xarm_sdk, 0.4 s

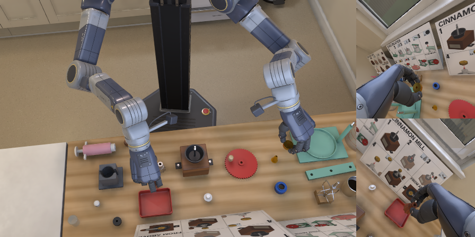R 642 25 987, 0 0 -100, 93 36 0, 9, tips 15 36 123, 24 61 125, 5 58 124, -10 42 56, -22 42 51. L 523 411 1043, 0 0 -100, -71 -71 0, 21, tips 15 -30 124, 24 -65 125, 6 -65 125, -11 -43 56, -22 -42 51. Base. Camera 995 147 1929, -51 -6 -85, -9 100 -2
right.set_servo_cartesian([642.3, 24.9, 986.6, -179.9, -0.1, 111.1])
right.set_gripper_position(76)
right.move_thumb(15.3, 36.0, 123.3)
right.move_index(24.2, 61.2, 125.3)
right.move_middle(5.4, 58.2, 123.7)
right.move_ring(-10.1, 42.3, 56.1)
right.move_little(-22.0, 42.0, 50.8)
left.set_servo_cartesian([523.0, 411.4, 1043.0, -180.0, -0.1, -44.9])
left.set_gripper_position(182)
left.move_thumb(14.6, -29.5, 124.4)
left.move_index(23.7, -65.1, 125.3)
left.move_middle(5.8, -65.1, 125.0)
left.move_ring(-10.5, -42.9, 55.6)
left.move_little(-22.0, -41.7, 50.5)
base.move(0.0, 0.0, 0.0)

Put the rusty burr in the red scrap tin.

right.set_servo_cartesian([653.5, 16.4, 901.1, -180.2, 0.0, 111.1])
right.set_gripper_position(0)
right.move_thumb(15.3, 49.0, 119.3)
right.move_index(22.6, 53.0, 122.8)
right.move_middle(5.4, 52.8, 121.3)
right.move_ring(-10.1, 43.3, 56.1)
right.move_little(-21.6, 42.0, 50.6)
left.set_servo_cartesian([522.9, 411.5, 1043.1, -180.0, -0.1, -44.9])
left.set_gripper_position(48)
left.move_thumb(15.7, -40.3, 121.9)
left.move_index(22.3, -58.5, 123.5)
left.move_middle(6.2, -60.1, 123.0)
left.move_ring(-10.7, -43.1, 55.2)
left.move_little(-21.3, -40.8, 51.3)
base.move(-0.1, -0.1, 0.0)
